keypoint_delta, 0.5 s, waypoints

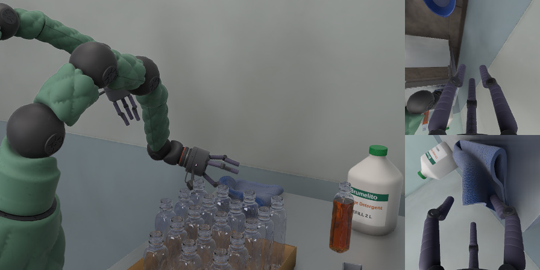R 106 552 1493, 95 30 -11, -30 95 -1, 76. L -237 439 1722, 36 91 20, -25 -11 96, 32. Camera 621, 0 28 96, 100 -2 0

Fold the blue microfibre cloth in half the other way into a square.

R506513504487537499511461500 L500500500
